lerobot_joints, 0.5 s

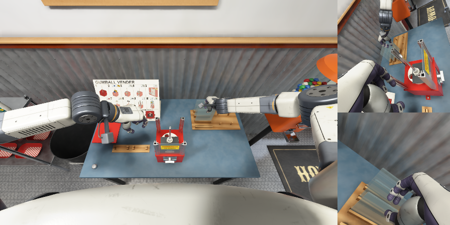R joints 73 37 -122 77 21 -32 98, 622 -247 160, 5 0 -100, 100 0 5, 17, tips 15 31 124, 23 63 125, 6 63 125, -10 40 66, -22 39 59. L joints 58 63 -77 135 61 -52 13, 379 125 368, 0 0 -100, -49 87 0, 20, tips 15 -23 124, 15 -71 125, 6 -44 74, -10 -40 66, -21 -39 59. Torso joints 945. Base. Head 0 56. Camera 121 0 864, 56 0 -83, 0 -100 0
{"right_j1.pos": 72.9, "right_j2.pos": 37.0, "right_j3.pos": -122.0, "right_j4.pos": 77.2, "right_j5.pos": 21.2, "right_j6.pos": -32.1, "right_j7.pos": 97.7, "right_grip.pos": 18, "right_thumb_x.pos": 15.0, "right_thumb_y.pos": 30.8, "right_thumb_z.pos": 124.2, "right_index_x.pos": 23.4, "right_index_y.pos": 63.1, "right_index_z.pos": 125.5, "right_middle_x.pos": 6.2, "right_middle_y.pos": 62.9, "right_middle_z.pos": 125.2, "right_ring_x.pos": -9.8, "right_ring_y.pos": 40.1, "right_ring_z.pos": 66.2, "right_little_x.pos": -21.6, "right_little_y.pos": 39.4, "right_little_z.pos": 59.1, "left_j1.pos": 57.7, "left_j2.pos": 63.1, "left_j3.pos": -77.1, "left_j4.pos": 135.2, "left_j5.pos": 60.7, "left_j6.pos": -52.4, "left_j7.pos": 13.0, "left_grip.pos": 21, "left_thumb_x.pos": 14.9, "left_thumb_y.pos": -22.6, "left_thumb_z.pos": 124.3, "left_index_x.pos": 15.0, "left_index_y.pos": -71.4, "left_index_z.pos": 124.9, "left_middle_x.pos": 6.4, "left_middle_y.pos": -43.6, "left_middle_z.pos": 74.3, "left_ring_x.pos": -9.6, "left_ring_y.pos": -40.1, "left_ring_z.pos": 65.6, "left_little_x.pos": -21.3, "left_little_y.pos": -39.3, "left_little_z.pos": 59.2, "t1.pos": 945.1, "forward.pos": 0.0, "left.pos": 0.0, "turn_left.pos": 0.0, "pan.pos": -0.1, "tilt.pos": 56.0}

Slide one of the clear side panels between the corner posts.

{"right_j1.pos": 71.7, "right_j2.pos": 35.9, "right_j3.pos": -122.6, "right_j4.pos": 75.5, "right_j5.pos": 18.7, "right_j6.pos": -31.9, "right_j7.pos": 100.1, "right_grip.pos": 16, "right_thumb_x.pos": 15.1, "right_thumb_y.pos": 32.8, "right_thumb_z.pos": 124.2, "right_index_x.pos": 23.4, "right_index_y.pos": 60.6, "right_index_z.pos": 125.5, "right_middle_x.pos": 6.2, "right_middle_y.pos": 60.4, "right_middle_z.pos": 125.2, "right_ring_x.pos": -9.9, "right_ring_y.pos": 40.1, "right_ring_z.pos": 66.0, "right_little_x.pos": -21.7, "right_little_y.pos": 39.6, "right_little_z.pos": 59.1, "left_j1.pos": 57.8, "left_j2.pos": 63.1, "left_j3.pos": -77.1, "left_j4.pos": 135.2, "left_j5.pos": 60.8, "left_j6.pos": -52.4, "left_j7.pos": 13.0, "left_grip.pos": 21, "left_thumb_x.pos": 15.0, "left_thumb_y.pos": -22.4, "left_thumb_z.pos": 124.3, "left_index_x.pos": 14.9, "left_index_y.pos": -71.0, "left_index_z.pos": 124.8, "left_middle_x.pos": 6.1, "left_middle_y.pos": -44.0, "left_middle_z.pos": 74.0, "left_ring_x.pos": -9.6, "left_ring_y.pos": -40.1, "left_ring_z.pos": 65.2, "left_little_x.pos": -20.7, "left_little_y.pos": -39.5, "left_little_z.pos": 59.4, "t1.pos": 944.7, "forward.pos": 0.0, "left.pos": -0.2, "turn_left.pos": 0.0, "pan.pos": -0.2, "tilt.pos": 56.0}
